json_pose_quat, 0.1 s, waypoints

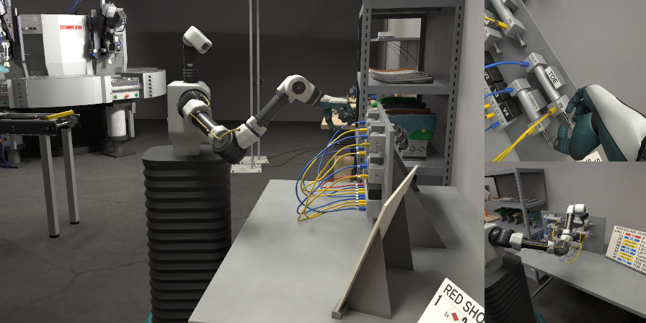R 559 -518 368, 39 -14 -91, 90 27 35, 13, tips 17 28 106, 17 67 108, 6 43 74, -10 40 66, -21 39 60. Base. Camera 205 -2210 651, 0 97 -22, 100 -1 -1
{"arm": {"position": [0.559, -0.518, 0.368], "rotation": [0.201, 0.600, 0.771, 0.069], "gripper": 0.013, "thumb": [0.017, 0.028, 0.106], "index": [0.017, 0.067, 0.108], "middle": [0.006, 0.043, 0.074], "ring": [-0.010, 0.040, 0.066], "little": [-0.021, 0.039, 0.060]}, "base": [0.000, 0.000, 0.000]}

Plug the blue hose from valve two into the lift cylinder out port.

{"arm": {"position": [0.549, -0.522, 0.370], "rotation": [0.161, 0.657, 0.732, 0.084], "thumb": [0.018, 0.027, 0.106], "middle": [0.006, 0.044, 0.074], "ring": [-0.010, 0.041, 0.065]}}
